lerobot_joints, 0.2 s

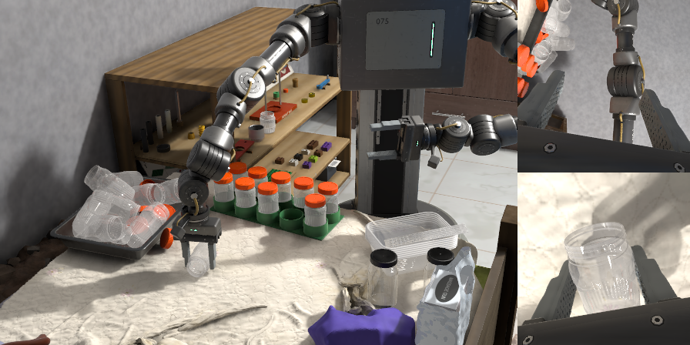R joints 78 32 -130 28 -52 33 -70, 611 -550 24, 3 0 -100, -15 -99 0, 53. L joints 63 26 -101 115 16 -7 159, 435 -111 267, 18 -98 0, 19 4 98, 76. Torso joints 497. Base. Camera 1943 -280 923, -90 -7 -44, -6 100 -5
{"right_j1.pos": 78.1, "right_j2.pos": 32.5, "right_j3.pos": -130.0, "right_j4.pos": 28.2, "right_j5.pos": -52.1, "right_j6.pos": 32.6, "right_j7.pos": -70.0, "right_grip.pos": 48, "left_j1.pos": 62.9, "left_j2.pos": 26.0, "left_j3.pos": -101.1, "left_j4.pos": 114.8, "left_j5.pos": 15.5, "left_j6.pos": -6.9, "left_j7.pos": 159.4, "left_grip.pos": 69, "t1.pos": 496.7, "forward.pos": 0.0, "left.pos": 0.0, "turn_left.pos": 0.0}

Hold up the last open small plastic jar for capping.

{"right_j1.pos": 78.9, "right_j2.pos": 33.1, "right_j3.pos": -129.5, "right_j4.pos": 29.4, "right_j5.pos": -52.8, "right_j6.pos": 31.8, "right_j7.pos": -70.2, "right_grip.pos": 39, "left_j1.pos": 62.9, "left_j2.pos": 26.0, "left_j3.pos": -101.1, "left_j4.pos": 114.8, "left_j5.pos": 15.5, "left_j6.pos": -6.9, "left_j7.pos": 159.4, "left_grip.pos": 69, "t1.pos": 496.8, "forward.pos": 0.0, "left.pos": 0.0, "turn_left.pos": 0.0}
